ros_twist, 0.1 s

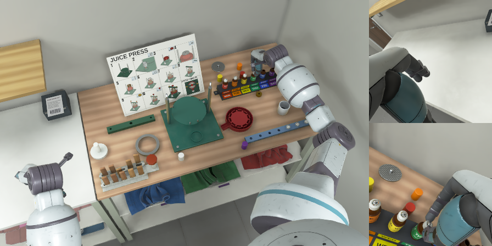R 320 -1015 102, 0 0 -100, 57 -82 1, 3, tips 20 40 153, 25 72 155, 9 56 79. L 808 -33 291, 0 0 -100, -100 0 0, 119, tips 21 14 152, 30 -130 154, 6 -130 154. Base. Camera 157 163 1406, 23 -48 -84, -91 -41 -1

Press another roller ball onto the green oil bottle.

right_twist: {linear: {x: 0.002, y: 0.000, z: -0.034}, angular: {x: 0.00, y: 0.00, z: 0.00}}
right_gripper: {position: 0.000}
right_thumb: {thumb_x: 0.004, thumb_y: 0.033, thumb_z: -0.020}
right_index: {index_x: 0.006, index_y: -0.035, index_z: -0.020}
right_middle: {middle_x: 0.000, middle_y: 0.000, middle_z: 0.000}
left_twist: {linear: {x: 0.000, y: 0.000, z: 0.000}, angular: {x: 0.00, y: 0.00, z: 0.00}}
left_gripper: {position: 0.119}
left_thumb: {thumb_x: 0.000, thumb_y: 0.000, thumb_z: 0.000}
left_index: {index_x: 0.000, index_y: 0.000, index_z: 0.000}
left_middle: {middle_x: 0.000, middle_y: 0.000, middle_z: 0.000}
cmd_vel: {linear: {x: 0.000, y: 0.000}, angular: {z: 0.00}}
